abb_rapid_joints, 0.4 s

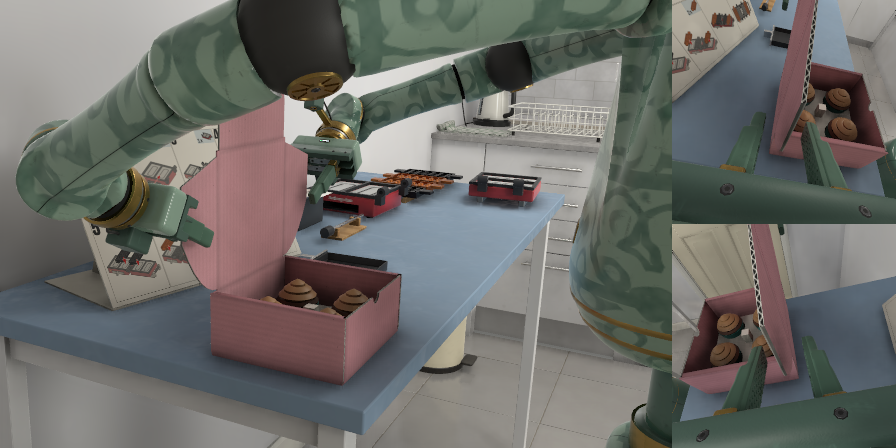R joints 74 29 -95 48 -46 75 -122, 569 -115 173, -2 88 -48, 100 2 0, 36. L joints 81 34 -111 48 -32 79 -132, 564 181 174, 0 -88 -48, -100 0 -1, 36. Torso joints 442. Base. Camera 65 852 391, 40 -88 -24, -91 -42 3
T_ROB_R: MoveAbsJ [74.5,28.5,-95.0,47.8,-46.3,75.1,-122.3], vmax, fine, tool0;
T_ROB_R: g_MoveTo 35.8;
T_ROB_L: MoveAbsJ [80.7,33.7,-111.3,47.5,-32.0,78.7,-132.5], vmax, fine, tool0;
T_ROB_L: g_MoveTo 36.1;
Set_torso [441.7];
Set_base [0.0,0.0,0.0];

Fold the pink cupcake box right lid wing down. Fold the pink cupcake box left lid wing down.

T_ROB_R: MoveAbsJ [74.5,28.4,-95.0,47.6,-46.3,75.2,-122.3], vmax, fine, tool0;
T_ROB_R: g_MoveTo 0.0;
T_ROB_L: MoveAbsJ [80.7,33.7,-111.3,47.5,-32.0,78.7,-132.4], vmax, fine, tool0;
T_ROB_L: g_MoveTo 0.1;
Set_base [0.0,0.1,0.0];
